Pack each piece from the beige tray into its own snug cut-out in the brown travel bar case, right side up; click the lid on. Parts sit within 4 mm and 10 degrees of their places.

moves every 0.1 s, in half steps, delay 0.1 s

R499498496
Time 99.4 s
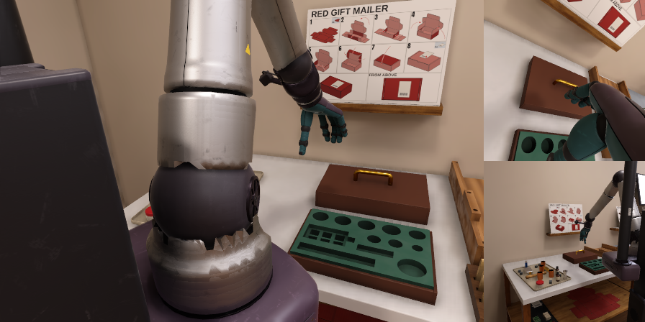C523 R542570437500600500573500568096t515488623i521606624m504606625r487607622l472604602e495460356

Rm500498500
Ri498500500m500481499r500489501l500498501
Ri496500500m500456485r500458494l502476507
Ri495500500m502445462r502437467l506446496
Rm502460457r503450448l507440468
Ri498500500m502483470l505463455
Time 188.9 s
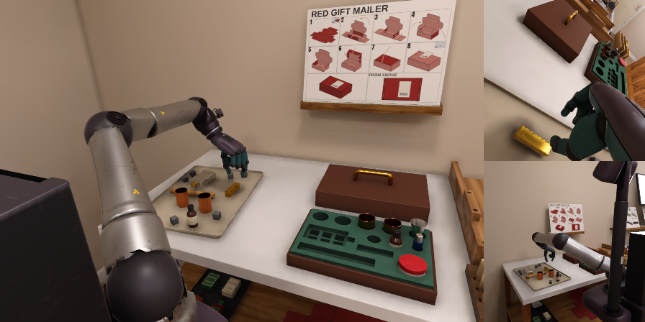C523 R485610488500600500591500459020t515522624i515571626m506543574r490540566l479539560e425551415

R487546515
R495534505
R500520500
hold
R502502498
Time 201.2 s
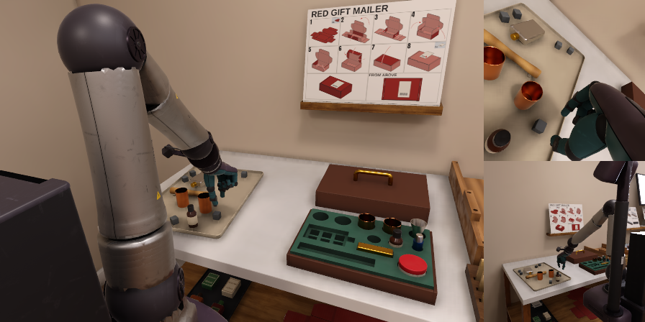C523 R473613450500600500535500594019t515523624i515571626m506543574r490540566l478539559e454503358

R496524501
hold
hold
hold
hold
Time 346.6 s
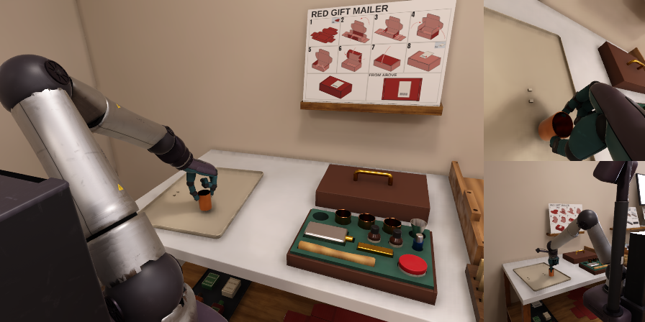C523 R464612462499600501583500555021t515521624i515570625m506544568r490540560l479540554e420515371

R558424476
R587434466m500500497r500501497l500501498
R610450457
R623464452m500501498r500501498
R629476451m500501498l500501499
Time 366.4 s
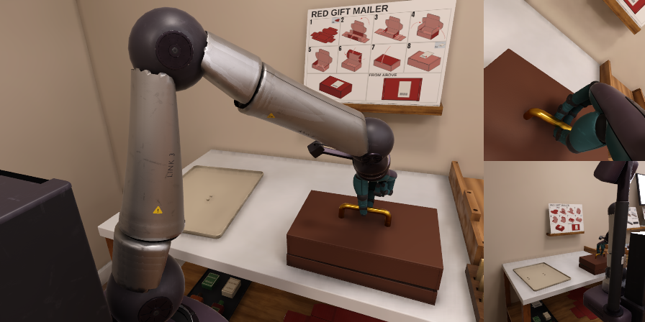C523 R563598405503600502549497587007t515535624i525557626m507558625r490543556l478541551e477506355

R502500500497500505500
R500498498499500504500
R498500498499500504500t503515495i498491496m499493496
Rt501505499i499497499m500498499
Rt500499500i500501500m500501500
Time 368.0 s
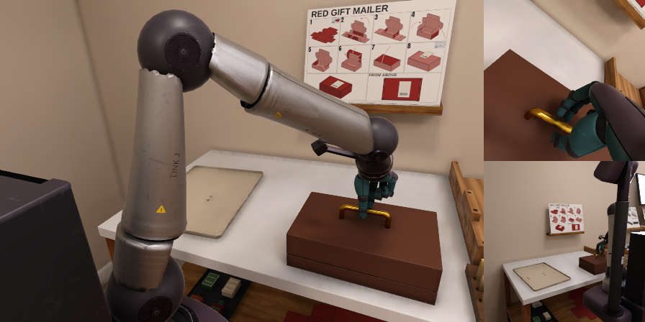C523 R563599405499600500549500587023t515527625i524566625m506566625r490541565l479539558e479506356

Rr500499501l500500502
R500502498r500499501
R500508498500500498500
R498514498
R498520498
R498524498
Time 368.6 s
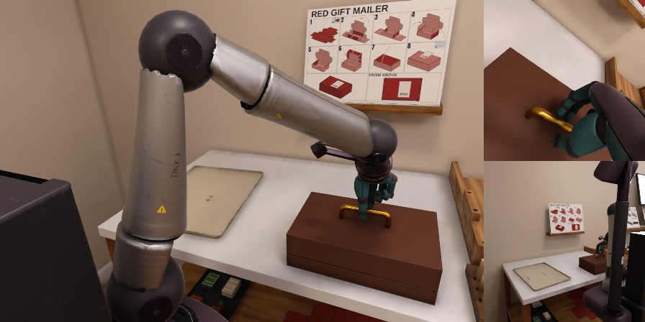C523 R563601405500600500549500587023t515527625i524566625m507566625r490540566l478539560e479506356

R500526498
R500524498
R500520498
R500518498
R498520498
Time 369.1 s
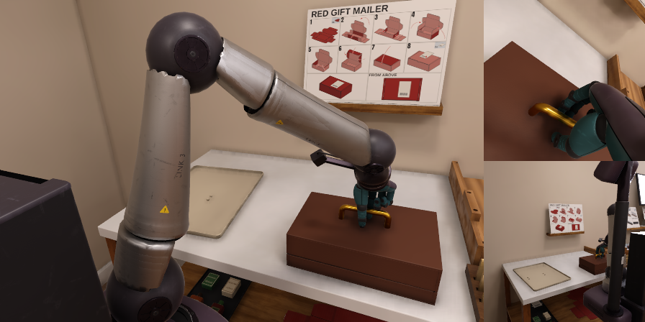C523 R563605405500600500549500587023t515528624i524566626m507566625r490540566l478539560e481507356

R498524498
R498526500
R500526500
hold
hold
Rt499500500
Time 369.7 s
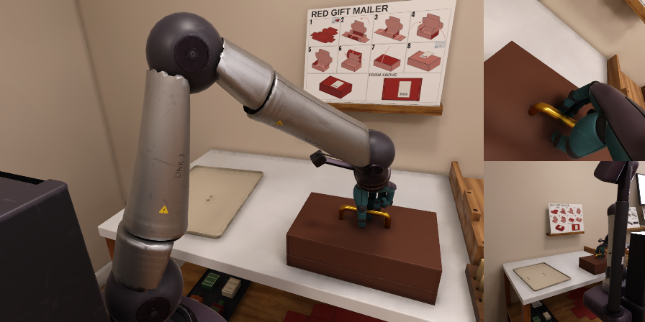C523 R563605405500600500549500587024t515527624i524566625m506566625r490540566l478539560e482507357

R498526498i500501500
hold
R498524498t499498500i500503500m500503500
R498516498i500503500
R498506500t499497501i500504501m500503501
R500494500t499496502
R500484500m500503501
R500474500t499495501i500504501
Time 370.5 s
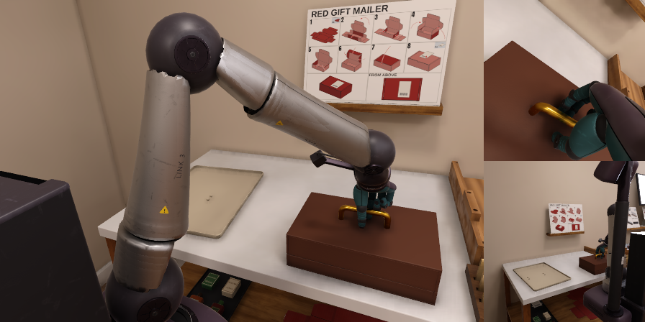C523 R563605405499600500549500587027t515526624i524569626m506569625r490540566l478539560e481507356

R500468498t500506500i500495500m500495500
R498470498t501508500i500493500
R498476498t501508499i500493499m500494499
Rt500507499i500493499m500494499
Rt500506500i500494500m500495500
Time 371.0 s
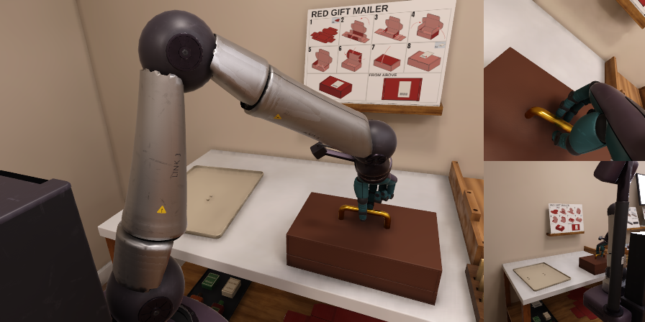C523 R563600405500600500549500587017t515532625i524563625m506564625r490540566l478539560e479506355

Rt500504500m500496500
Rt500499500i500495500m500496500
Rt500505498i499497499m500499499
Rt501513496i499495498m499496498r500500498l501500498
Rt502521493i498492497m499493497r500500497
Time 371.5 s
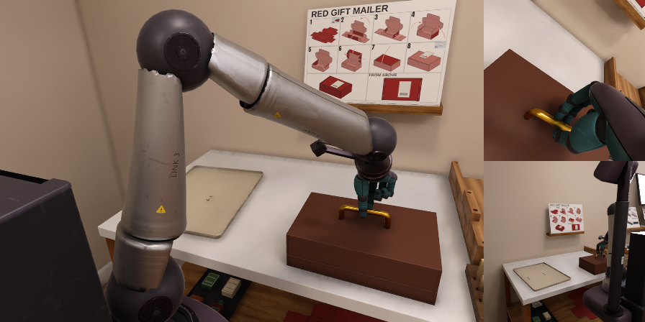C523 R563599405500600500549500587009t515534624i524558626m506559625r490540566l478539559e479506355

Rt502522492i498490496m499491496r500500497l501500497
Rr500500497
Rr500500497l501500498
R500496498r500500497l501500498
R500494498r500500497l500500498
R500492498
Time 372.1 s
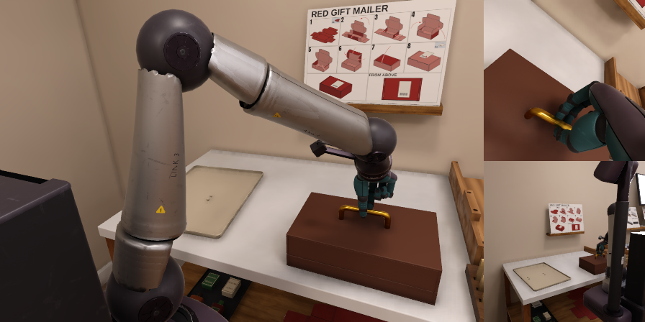C523 R563599405500600500549500587007t515536624i523558625m506559625r490540560l479539555e478506355

R500490498r500501497l500500498
hold
hold
Rr500501499l500501499
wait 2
R500494498t501510497i499495498m500495498
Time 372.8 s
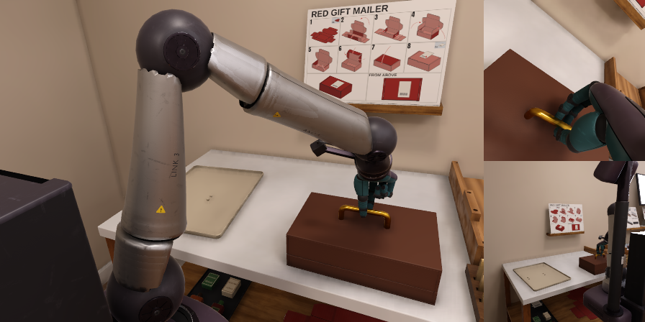C523 R563599405499600500549500587008t515536624i523558625m506559625r490541557l478541552e478506355

R500496498t500501500i500499500m500499500l500499500
Rt500498500i500502500m500502500
R500500498t500496500i500504500m500504500
Rt500490499i500511499m500511499r500499502l501500502
R498500498t500488500i500512500m500511500r500499504
R498484498t500492500i500508500m500507500l500500504
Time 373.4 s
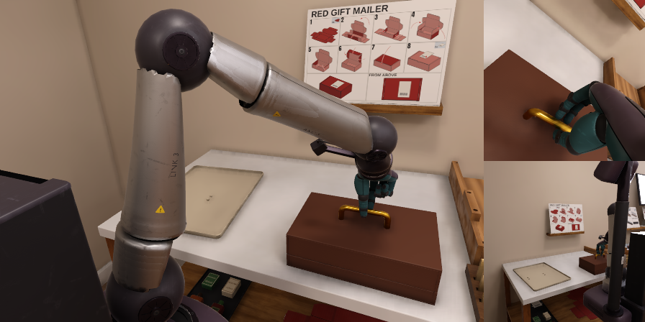C523 R563599405500600500549500587023t515528624i524566625m506567625r490541558l479540553e478506355

R498462498r499501504
R497436496r500500504
R497416495r500501503l500500502
R491406488r500500502
R487406476r500500502l501500502
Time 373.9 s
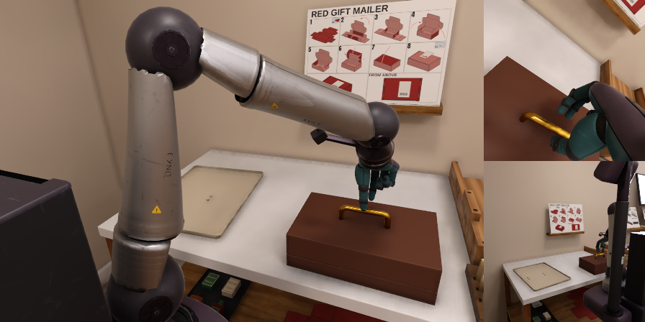C523 R563589404500600500549500587034t514522625i524571625m506571625r490541564l478539557e474504353

R480414461
R473426448r500499501
R464440434l500500501
R458452423
R455464421
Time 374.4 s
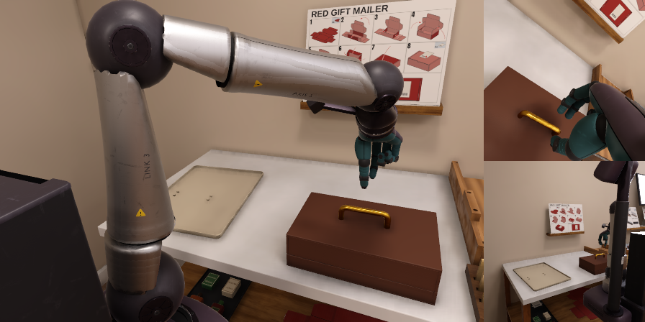C523 R558573396500600500549500587034t514522625i524571625m506571625r490540566l479539559e463503347

R458472427
R468480443
R477486460
R487492476
hold
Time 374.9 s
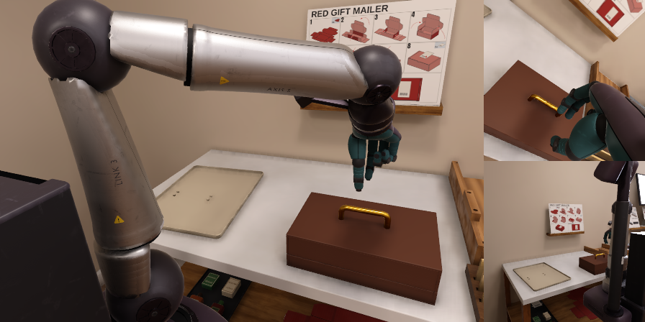C523 R551569384500600500549500587034t514522625i524571625m506571625r490540566l478539559e455502342

hold
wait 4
R502500500
hold
R502500500
hold
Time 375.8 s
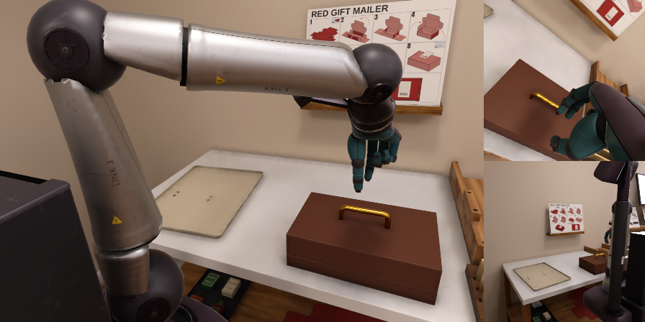C523 R551568383500600500549500587034t514522625i524571625m506571625r490540566l478539559e455502342

hold
hold
hold
R500500500
hold
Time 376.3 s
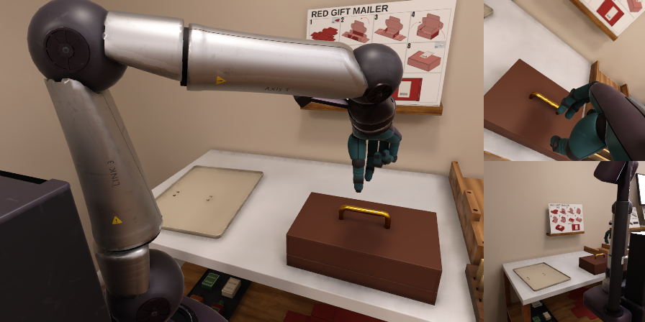C523 R551568383500600500549500587034t514522625i524571625m506571625r490540566l478539559e455502342

hold
hold
hold
hold
hold
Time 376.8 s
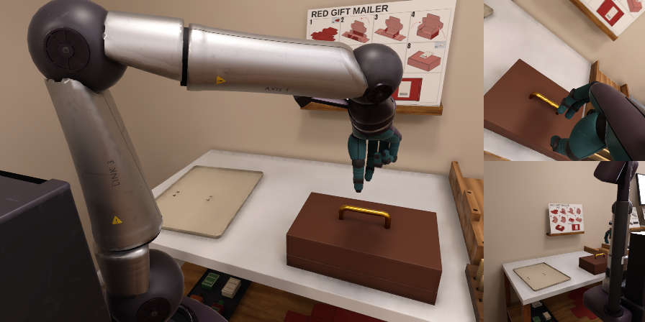C523 R551568383500600500549500587034t514522625i524571625m506571625r490540566l478539559e455502342

done
